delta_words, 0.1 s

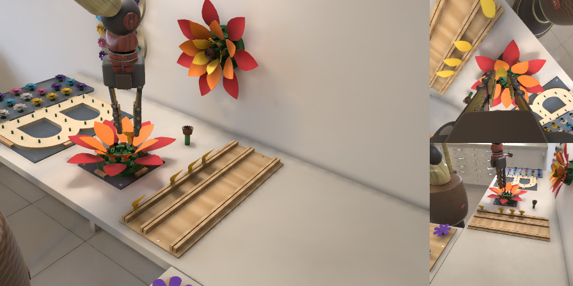R -186 498 902, -1 100 10, -99 0 -14, 28. Base. Camera 647, 3 51 86, 100 -6 0

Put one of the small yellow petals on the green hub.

R left 18 down 7 away 20 tipnear 7 cw 9 close 1 B500500500
